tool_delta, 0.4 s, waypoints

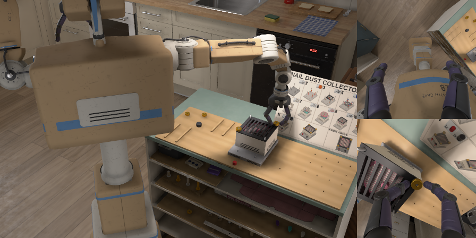R 413 1022 1459, 0 100 -1, 100 0 -2, 29, tips 0 -22 146, 0 23 146. L -392 589 1430, 0 100 0, 98 0 22, 126, tips 0 75 146, 0 -74 147. Base. Camera 1148, -1 56 83, 100 2 0

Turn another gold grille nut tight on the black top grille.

R501500498500500452502t500499500i500500500 L500500500 B500500500
